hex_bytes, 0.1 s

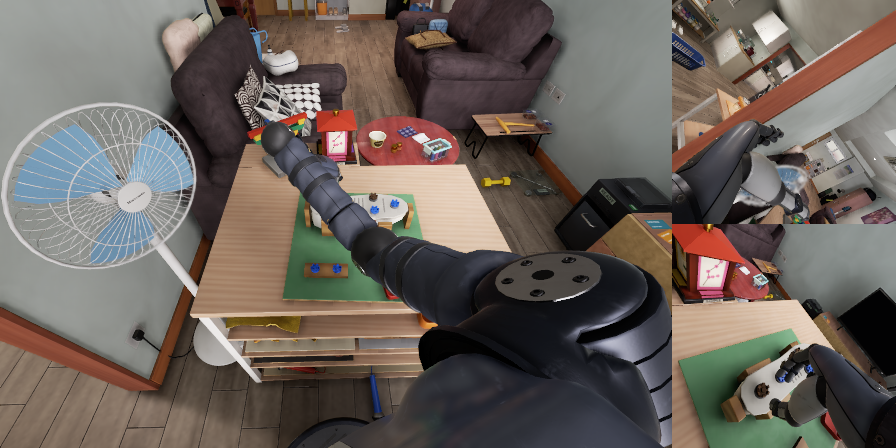R -38 526 591, -1 100 0, 87 0 49, 32, tips 15 23 124, 24 70 126, 6 70 125, -10 40 67, -21 39 60. L -581 174 -5, 36 -13 93, 93 -3 -36, 96, tips 15 12 123, 21 -106 124, 4 -106 125, -13 -107 122, -28 -104 102. Base. Head -37 49. Camera 1467, 0 75 66, 100 0 0

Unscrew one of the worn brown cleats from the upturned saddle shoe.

8058048217F97FE86DAA8800800800800800800800800800800800800800800800800800800800800800000800800800800800800800800800800800800800800800800800800800800
